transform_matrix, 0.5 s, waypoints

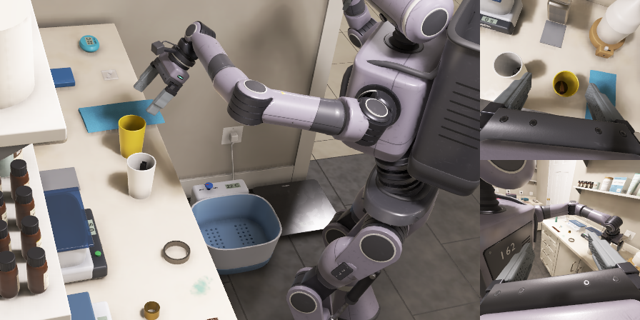R 303 -112 391, -19 98 -7, 92 21 33, 94. L 593 342 194, 41 47 -78, 76 -65 1, 94. Camera -231 1797 1374, 27 -73 -63, -89 -44 12
right matrix: -0.340 0.920 -0.193 0.303 0.000 0.205 0.979 -0.112 0.940 0.333 -0.069 0.391; gripper: 0.094
left matrix: 0.507 0.757 0.413 0.593 0.593 -0.654 0.470 0.342 0.625 0.006 -0.780 0.194; gripper: 0.094

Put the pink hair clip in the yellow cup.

left matrix: 0.484 0.756 0.440 0.586 0.561 -0.654 0.507 0.341 0.671 0.002 -0.741 0.203
